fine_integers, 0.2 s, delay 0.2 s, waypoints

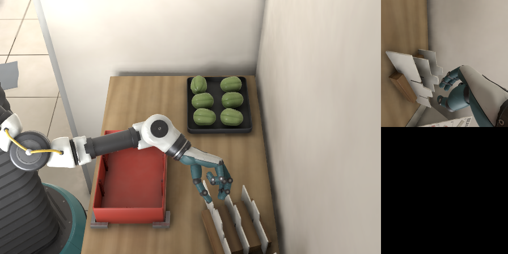R 423 -746 142, -27 -74 -62, 95 -32 -2, 18, tips 15 31 125, 23 63 125, 6 64 125, -10 40 66, -21 39 60. Base. Camera -25 -1234 1140, 40 53 -74, 79 -61 0
42264,-74621,14235,19877,14381,-9864,1780,1465,3063,12456,2335,6322,12546,593,6363,12522,-995,4007,6597,-2135,3912,5954,0,0,0

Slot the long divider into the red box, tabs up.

42050,-75719,12735,19968,14383,-9768,1781,1463,3061,12456,2334,6340,12550,590,6368,12583,-1007,4020,6528,-2096,3877,5904,30,25,6
